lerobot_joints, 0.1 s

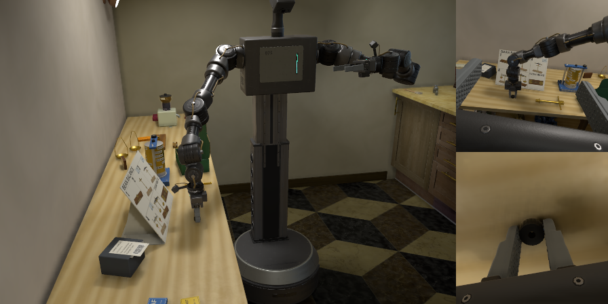R joints 54 32 -75 30 -60 -10 -11, 548 -462 813, 0 0 -100, -100 -4 0, 27. L joints 56 62 -39 120 -32 36 -105, 454 170 1387, 1 -100 -7, -99 -1 -13, 110. Torso joints 924. Base. Camera 2006 -490 1637, -93 11 -35, 13 99 -3
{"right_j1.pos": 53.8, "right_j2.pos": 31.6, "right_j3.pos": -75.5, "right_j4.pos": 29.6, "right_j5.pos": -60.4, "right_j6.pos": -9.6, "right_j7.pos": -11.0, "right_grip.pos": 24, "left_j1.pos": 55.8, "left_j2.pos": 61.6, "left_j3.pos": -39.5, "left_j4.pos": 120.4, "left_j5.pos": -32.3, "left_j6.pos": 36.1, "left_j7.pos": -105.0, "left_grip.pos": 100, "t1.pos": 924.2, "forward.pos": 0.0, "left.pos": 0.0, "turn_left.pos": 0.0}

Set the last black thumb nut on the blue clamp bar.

{"right_j1.pos": 53.8, "right_j2.pos": 34.0, "right_j3.pos": -74.3, "right_j4.pos": 35.1, "right_j5.pos": -62.1, "right_j6.pos": -11.7, "right_j7.pos": -8.5, "right_grip.pos": 0, "left_j1.pos": 55.8, "left_j2.pos": 61.7, "left_j3.pos": -39.5, "left_j4.pos": 120.5, "left_j5.pos": -32.2, "left_j6.pos": 36.0, "left_j7.pos": -104.9, "left_grip.pos": 100, "t1.pos": 924.3, "forward.pos": 0.1, "left.pos": 0.0, "turn_left.pos": 0.0}
